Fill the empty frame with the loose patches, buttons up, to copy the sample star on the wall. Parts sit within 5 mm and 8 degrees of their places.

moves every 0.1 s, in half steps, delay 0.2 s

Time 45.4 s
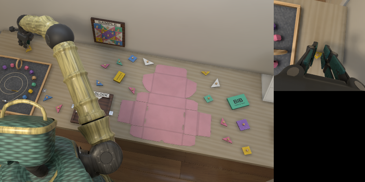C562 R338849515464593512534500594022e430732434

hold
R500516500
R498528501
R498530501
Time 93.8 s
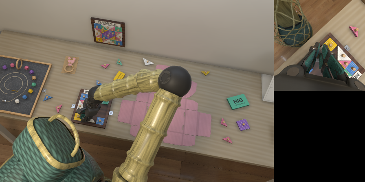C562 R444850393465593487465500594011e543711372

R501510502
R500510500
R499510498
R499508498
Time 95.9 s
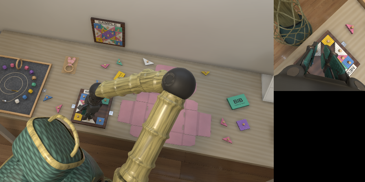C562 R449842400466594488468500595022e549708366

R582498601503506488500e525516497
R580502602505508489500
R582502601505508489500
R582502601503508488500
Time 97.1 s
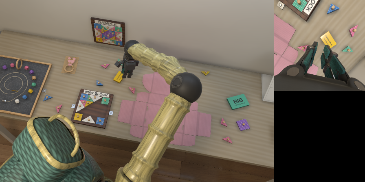C562 R502840465488599498484500599022e554722372

R580508602503508488500
R574514597503508488500
R562532581505506489500e474566539
R545548558504504492500
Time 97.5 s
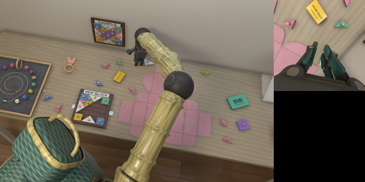C562 R519841486496600499489500599022e549734381

R524548532
R505536511
R498522501
hold
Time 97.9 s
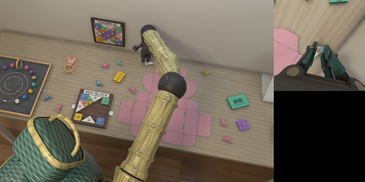C562 R525850494498600500491500600022e546744385

hold
hold
R497514500
R497526500499500498500
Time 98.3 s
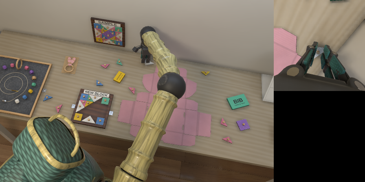C562 R525852495499600501491499600022e546745386

R497528500
R497520500500500500485
R500508500
R503502500
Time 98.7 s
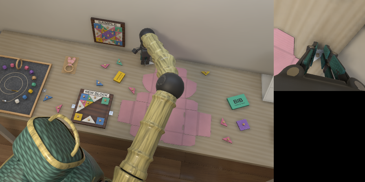C562 R525857495499600500490500600019e545748387

hold
R500500500
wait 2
Re510508497
Re522520493
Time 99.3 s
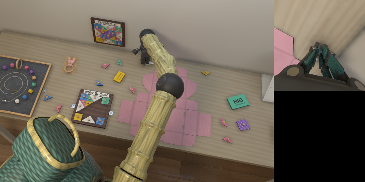C562 R525857495499600501491499600011e545748387

Re530532493
Re530536493
Re528534492
R497492500e522526493
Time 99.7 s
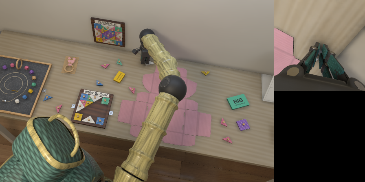C562 R525857495499600500491500600011e551754385

R499470498e517500490
R492450489500504500500e512468486
R475432469500510500500e515440479
R455430446500520500500e518420470
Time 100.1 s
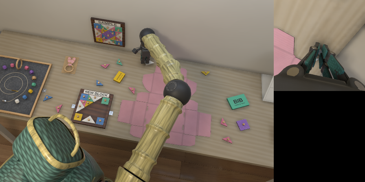C562 R525853494499600501491499600011e555754383

R439452423500532500500e518420467
R431478409498540501500e512428469
R429494406498542501500e503434473
R427498404497544502500e495436476
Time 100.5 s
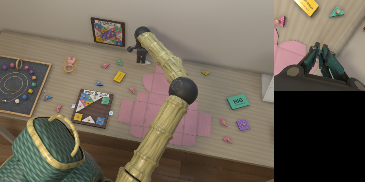C562 R515841481500600502509498600011e558737376

R427500404497544502500e487438479
R427500404498544501500e481438481
R427500404497544500500e474438485
R429500403497542500500e467438485
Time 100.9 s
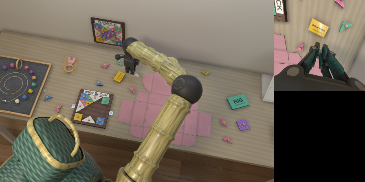C562 R499841461500600501540499592011e556722371

R429500403498542501500e459438485
R429500403498544501500e452436485
R431498402498544501500e445436489
R432504404498544501500e436440490
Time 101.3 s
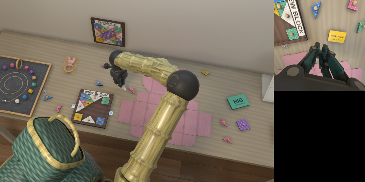C562 R484841441500600501567499575011e547708368

R433512405498542501500e428446493
R440522415498536501500e426460500
R457538438498526501500
R472548461498516501500e454504522
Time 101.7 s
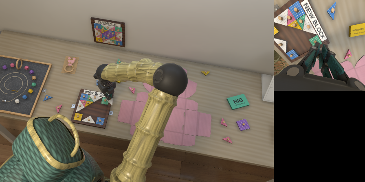C562 R470843420500600501586500550011e531696367

R487544482e485522523
R496530495e500522517
hold
R498502501
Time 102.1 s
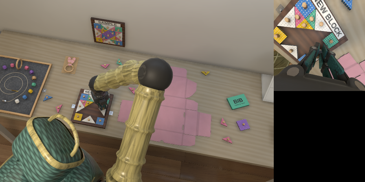C562 R465852413500600500591500542011e526699371

R498500501
hold
R502500499
hold
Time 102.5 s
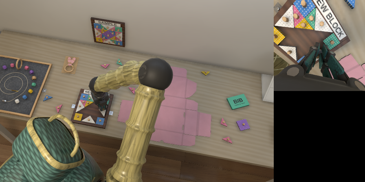C562 R464852413500600500591500542011e525699371

hold
R502500499
hold
hold
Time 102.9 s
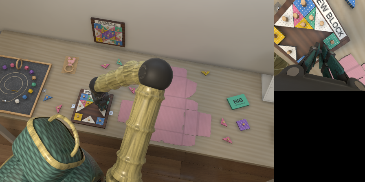C562 R465852413500600500591500542011e525699371

hold
R498506501
R500514500
R500514500
R502510499500502500500
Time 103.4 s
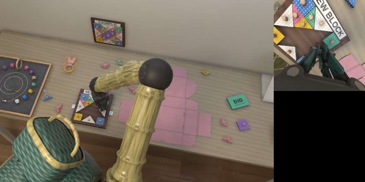C562 R465853413499600500591500542011e525700372

R502506499
R502504499
hold
hold
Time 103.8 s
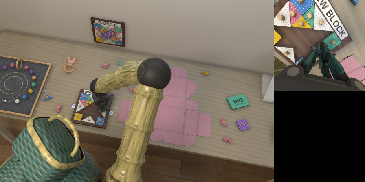C562 R465856413499600500591500541011e524700373

hold
hold
hold
R498500501
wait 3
R500500500500500500510
R500500500500500500505
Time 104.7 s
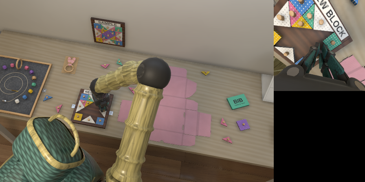C562 R465856413499600500591500541011e524701373

hold
hold
R502488499
R502464499
